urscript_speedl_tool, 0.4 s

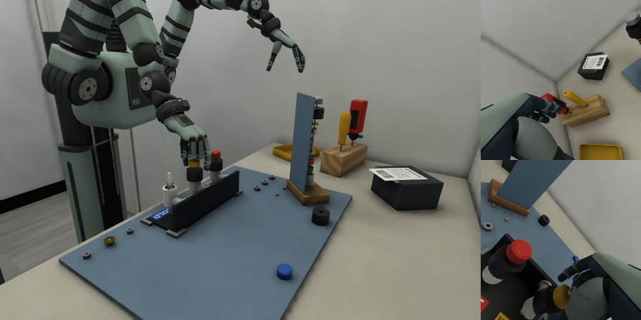R -98 237 615, 7 100 -5, 80 -9 -60, 34, tips 13 7 105, 13 72 105, 6 37 60, -8 34 53. L 139 33 930, 0 100 0, -96 0 27, 81, tips 13 10 103, 18 -89 104, 3 -89 105, -11 -90 102. Base. Camera 352, 1 34 94, 100 -2 0

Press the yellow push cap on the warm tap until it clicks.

speedl(in_tool([0.000, -0.010, 0.028, 0.00, 0.00, 0.00]), a=5) # right
rq_move(138) # right
set_thumb([0.000, 0.000, 0.000]) # right
set_index([0.000, 0.000, 0.000]) # right
set_middle([0.000, -0.001, 0.002]) # right
set_ring([0.000, -0.002, 0.004]) # right
speedl(in_tool([0.000, 0.001, 0.000, 0.00, 0.00, 0.00]), a=5) # left
rq_move(0) # left
set_thumb([0.000, 0.000, 0.000]) # left
set_index([0.000, 0.000, 0.000]) # left
set_middle([0.000, 0.000, 0.000]) # left
set_ring([0.000, 0.000, 0.000]) # left
set_base([0.000, 0.000, 0.000])
